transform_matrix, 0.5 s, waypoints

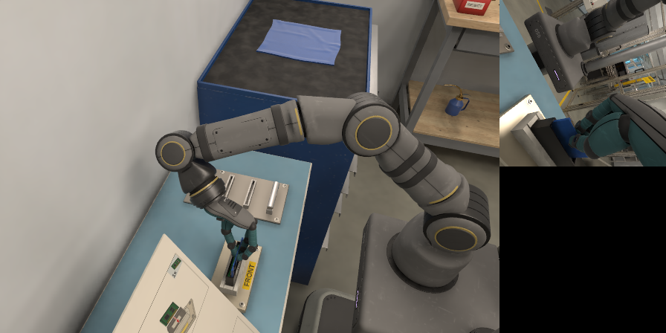R 424 170 82, -14 39 -91, -99 -2 15, 0, tips 13 33 104, 18 42 105, 4 44 105. Camera 324 492 662, 18 -67 -72, -95 -31 4
matrix: -0.042 -0.989 -0.140 0.424 -0.919 -0.017 0.393 0.170 -0.391 0.146 -0.909 0.082; gripper: 0.000; thumb: 0.013 0.033 0.104; index: 0.018 0.042 0.105; middle: 0.004 0.044 0.105

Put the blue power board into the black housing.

matrix: -0.042 -0.989 -0.140 0.424 -0.919 -0.017 0.394 0.170 -0.392 0.145 -0.909 0.077; thumb: 0.018 0.057 0.092; index: 0.015 0.024 0.096; middle: 0.004 0.038 0.101
